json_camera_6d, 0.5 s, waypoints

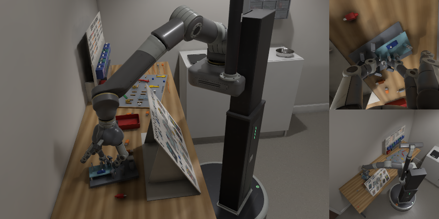R -208 201 1062, -3 86 51, -95 -19 26, 15, tips 0 -21 176, 30 105 172, 0 17 178, -30 97 176. Base. Camera 1611, -4 -87 -50
{"arm": {"position": [-0.208, 0.201, 1.062], "rotation": [-0.319, 0.478, -0.818, -0.947, -0.187, 0.260], "gripper": 0.015, "thumb": [0.000, -0.021, 0.176], "index": [0.030, 0.105, 0.172], "middle": [0.000, 0.017, 0.178], "ring": [-0.030, 0.097, 0.176]}, "base": [0.000, 0.000, 0.000]}

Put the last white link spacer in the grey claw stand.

{"arm": {"position": [-0.209, 0.176, 1.050], "rotation": [-0.309, 0.479, -0.822, -0.951, -0.180, 0.252], "gripper": 0.021, "thumb": [0.000, -0.024, 0.176], "index": [0.030, 0.123, 0.158], "middle": [0.000, 0.022, 0.178], "ring": [-0.030, 0.118, 0.163]}, "base": [0.000, 0.000, 0.000]}
